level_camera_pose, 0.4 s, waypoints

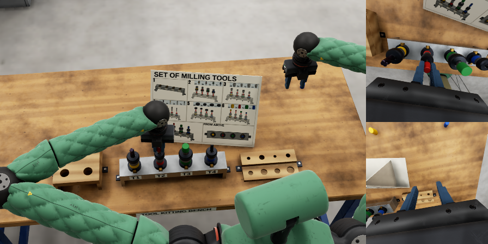R 415 1374 1132, 0 100 0, 99 0 13, 47. L -88 1430 886, 0 100 0, 100 0 -3, 15. Base. Camera 2426, 0 82 57, 100 0 0
R604843533500600500599500513047 L478858471500600500600500497015 B500500500

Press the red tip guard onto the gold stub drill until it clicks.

R599849542 L478854471500600500600500497032
